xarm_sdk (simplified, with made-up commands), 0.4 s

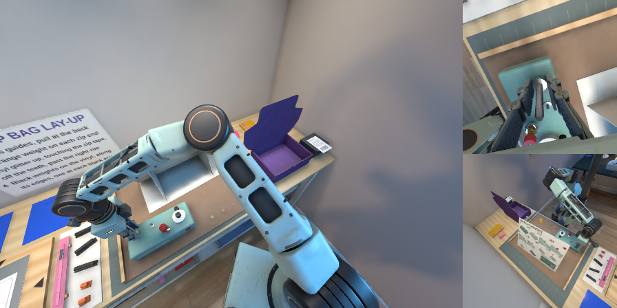R 41 549 908, 0 0 -100, 69 72 0, 26. Base. Camera -4 157 1525, 63 19 -75, 29 -96 0
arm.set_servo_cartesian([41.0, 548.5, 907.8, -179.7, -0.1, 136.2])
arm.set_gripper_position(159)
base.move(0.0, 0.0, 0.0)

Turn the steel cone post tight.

arm.set_servo_cartesian([41.2, 548.5, 907.5, -179.8, 0.2, 114.1])
arm.set_gripper_position(91)
base.move(-0.1, -0.1, 0.0)
